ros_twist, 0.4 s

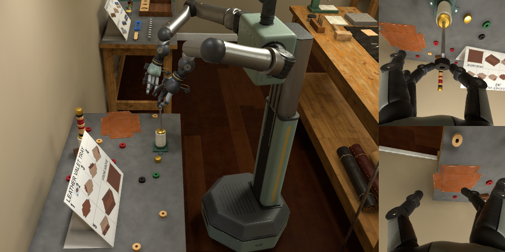R 592 -281 183, 41 4 -91, -9 100 0, 79, tips 0 -49 145, 23 102 130, 0 47 147, -23 103 129. L 562 48 277, 53 0 -85, 2 100 1, 27, tips 0 24 145, 23 -77 146, 0 -21 146, -23 -77 146. Base. Camera 799 1618 1291, -19 -79 -59, -98 21 4

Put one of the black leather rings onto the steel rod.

right_twist: {linear: {x: 0.000, y: 0.000, z: 0.000}, angular: {x: 0.00, y: 0.00, z: 0.00}}
right_gripper: {position: 0.080}
right_thumb: {thumb_x: 0.000, thumb_y: 0.000, thumb_z: 0.000}
right_index: {index_x: 0.000, index_y: 0.000, index_z: 0.000}
right_middle: {middle_x: 0.000, middle_y: 0.000, middle_z: 0.000}
right_ring: {ring_x: 0.000, ring_y: 0.000, ring_z: 0.000}
left_twist: {linear: {x: 0.000, y: -0.001, z: -0.020}, angular: {x: 0.00, y: 0.00, z: 0.00}}
left_gripper: {position: 0.012}
left_thumb: {thumb_x: 0.000, thumb_y: 0.000, thumb_z: 0.000}
left_index: {index_x: 0.000, index_y: 0.000, index_z: 0.000}
left_middle: {middle_x: 0.000, middle_y: 0.000, middle_z: 0.000}
left_ring: {ring_x: 0.000, ring_y: 0.000, ring_z: 0.000}
cmd_vel: {linear: {x: 0.000, y: 0.000}, angular: {z: 0.000}}
